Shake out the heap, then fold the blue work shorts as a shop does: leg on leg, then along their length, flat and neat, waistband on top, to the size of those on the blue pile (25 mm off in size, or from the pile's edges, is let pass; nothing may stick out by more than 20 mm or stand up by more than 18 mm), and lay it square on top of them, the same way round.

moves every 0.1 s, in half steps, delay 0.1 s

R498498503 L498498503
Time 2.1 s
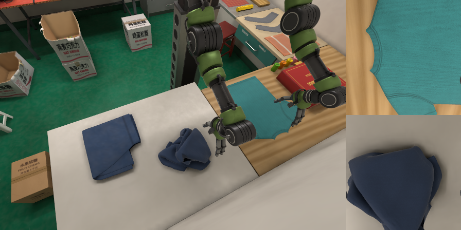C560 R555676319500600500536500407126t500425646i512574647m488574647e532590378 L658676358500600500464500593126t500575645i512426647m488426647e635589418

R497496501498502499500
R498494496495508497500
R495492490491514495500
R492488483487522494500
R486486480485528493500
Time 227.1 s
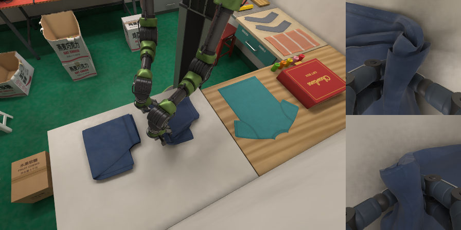C560 R481705376540589520580455539004t500491642i512512645m488512645e474644458 L500705335540589520420545461003t500508641i512487645m488488645e543646401

R484446495 L487446494
R487448494 L488448497
R489454495501500498500 L488452497501500498500
R490462497 L489460498
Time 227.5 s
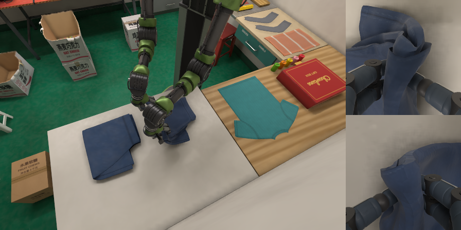C560 R478696374542589520580454539004t500491642i512512645m488512645e473643457 L498697334541589520420546461003t500508641i512487645m488488645e541645399

R491472499 L494470499
R496482500501500498500 L496482500
hold
hold
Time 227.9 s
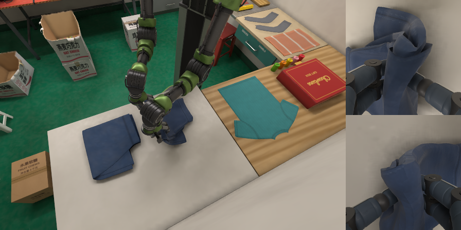C560 R477693374542588520579453539004t500491642i512512645m488512645e472643456 L497693333542588520421547461003t500508641i512487645m488488645e540645398

hold
B501500500
B506497500
B517492500
B529486500
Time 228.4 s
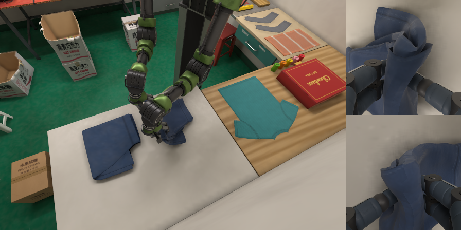C560 R477693373542588521579453539004t500491642i512512645m488512645e470642454 L496693333542589520420546461003t500508641i512487645m488488645e537645396

B539481501
B547477501
B551475501
B551475500
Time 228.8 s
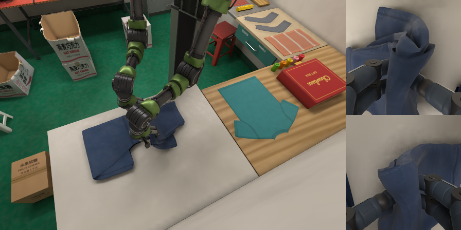C560 R459693365542588521579453539004t500491642i512512645m488512645e451642445 L479693324542588520421547461003t500508641i512487645m488488645e518644387

B547477500
L506496506500500500500 B541480500
R504496505 B532484501
B520490501
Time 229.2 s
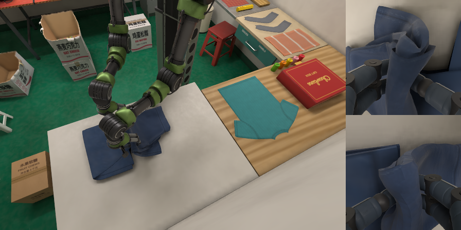C560 R440693356543588521579453539004t500491642i512512645m488512645e433643437 L459693315542588521421547461003t500508641i512487645m488488645e501645380

B508496500
hold
hold
hold
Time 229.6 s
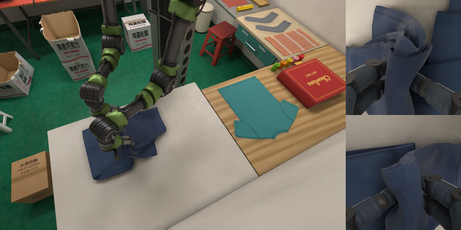C560 R437693355542588521579453539004t500491642i512512645m488512645e431643437 L456693314542588521421547461003t500508641i512487645m488488645e499645379

hold
hold
L497498501
hold
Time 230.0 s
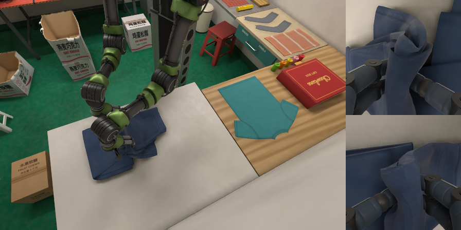C560 R436693354543588521579453539004t500491642i512512645m488512645e431642436 L456693314542588521421547461003t500508641i512487645m488488645e498644378

hold
hold
hold
hold
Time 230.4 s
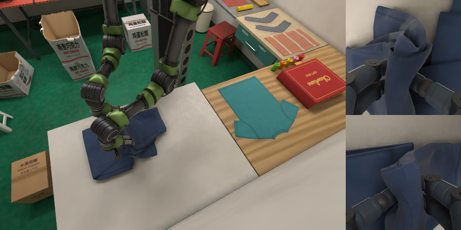C560 R437693355542588521579453539004t500491642i512512645m488512645e431643436 L457693314542588521421547461003t500508641i512487645m488488645e499645378

hold
B503498500
B513493500
B526487500
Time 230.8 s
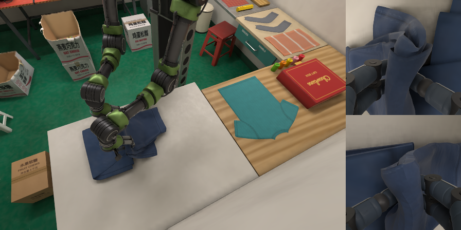C560 R436693354542588521579453539004t500491642i512512645m488512645e429643435 L456693314542588521421547461003t500508641i512487645m488488645e496645378

B538481500
B545478500
B546477500
B540480500
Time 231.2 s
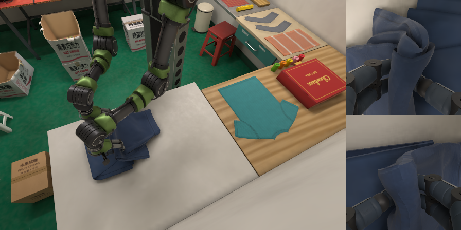C560 R419693347542588521579453539004t500491642i512512645m488512645e412642427 L439693306542588521421547461003t500508641i512487645m488488645e479644369

B529485500
B515492500
hold
hold
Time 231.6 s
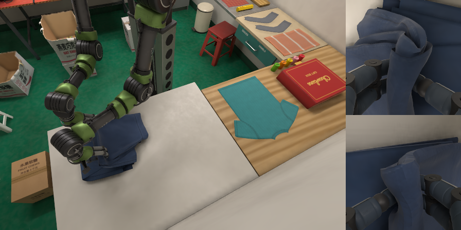C560 R408693342543588521579452539004t500491642i512512645m488512645e404643424 L428693301543588521421547461003t500508641i512488645m488488645e471645366

hold
hold
hold
hold
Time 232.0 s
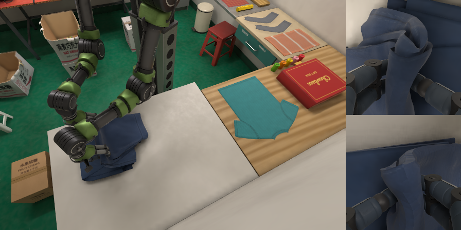C560 R410693343542588521579453539004t500491642i512512645m488512645e404642424 L430693302542588521421547461003t500508641i512488645m488488645e471644366

hold
hold
hold
hold
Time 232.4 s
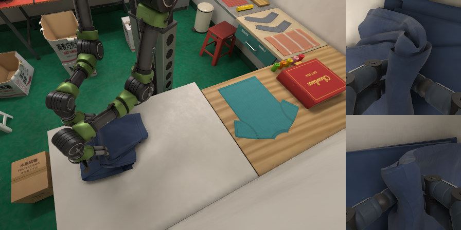C560 R409693342542588521579453539004t500491642i512512645m488512645e404643424 L429693302542588521421547461003t500508641i512488645m488488645e471645366

hold
hold
hold
R499502502501500498500 L497500501501500498500
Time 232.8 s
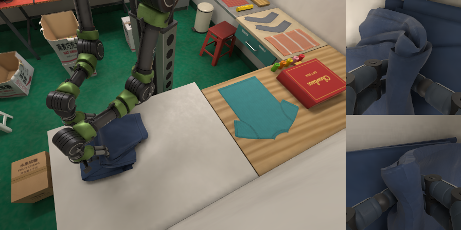C560 R409693342542588521579453539004t500491642i512512645m488512645e404643424 L429693302542588521421547461003t500508641i512488645m488488645e471645366

R495504501 L495504501
R489510498501500494500 L489510498503500495500
R484516495502500492500 L484514495502500492500
R481520493503500490500 L481518493503500490500
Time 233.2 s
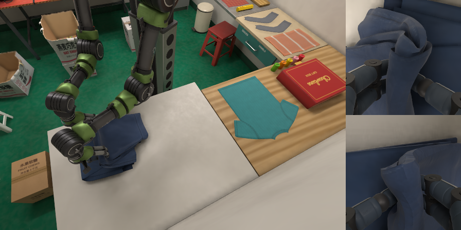C560 R408694342544587522578451538004t500491642i512512645m488512645e403642423 L428694301544587522422549462003t500508641i512488645m488488645e469643364

R478522494503500490500 L477520491503500490500
R476522493503500490500 L476522493503500490500
R476522493503500490500 L475522492503500490500
R475522492505500491500 L475520492503500490500
